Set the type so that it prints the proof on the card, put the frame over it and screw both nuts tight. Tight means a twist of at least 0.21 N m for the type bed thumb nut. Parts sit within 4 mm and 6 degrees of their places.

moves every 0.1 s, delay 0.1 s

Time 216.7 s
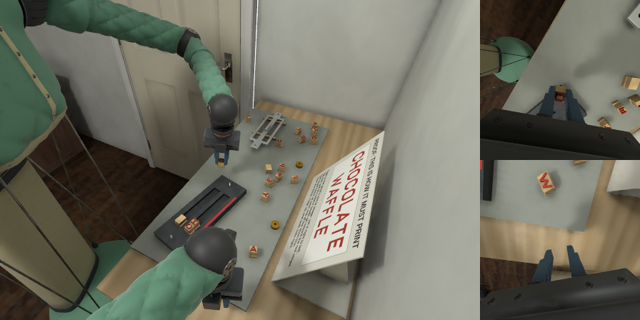C543 R491660303500600501600500492028e407577213 L485657412493600506599508489019e445596531

L482498436499523503500
R498498503 L482498438499522503500e531507442
L482499439499521503500
L484499443499519503500
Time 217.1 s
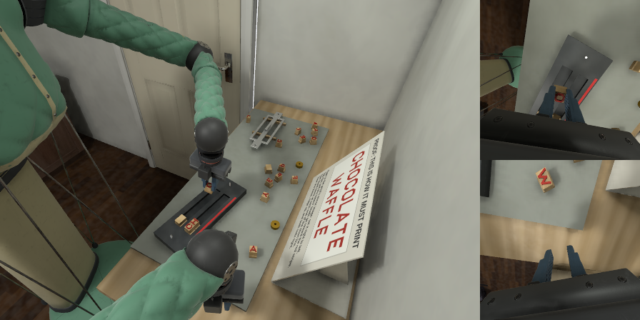C543 R491660303500600501600500493028e406577212 L479657388491599508591512461019e459601507

L485501451499516503500
L490504469499511502500
L495506485499506501500
L498503497
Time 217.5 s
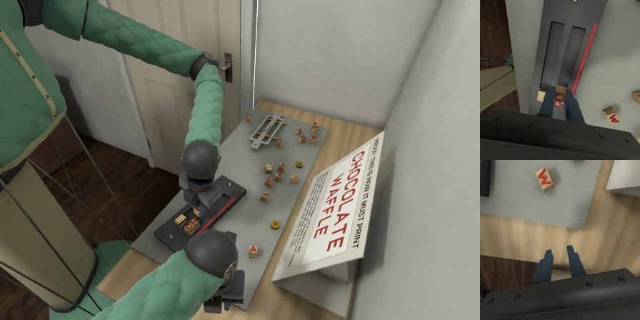C543 R491660303500600501600500493028e406577213 L473659366488599510578515439019e466604487

hold
hold
hold
L499499501
